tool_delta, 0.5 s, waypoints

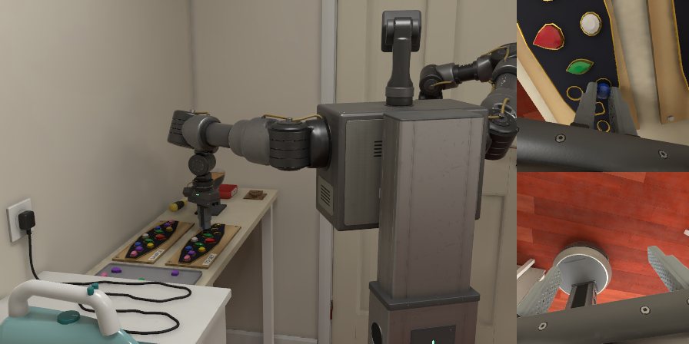R 552 456 1874, 0 100 0, 98 0 19, 110. L -187 635 1821, 0 100 0, -72 0 69, 17. Base. Camera 679, 0 24 97, 100 2 0

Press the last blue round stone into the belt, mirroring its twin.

R500500500 L499501522500500500483 B500500500
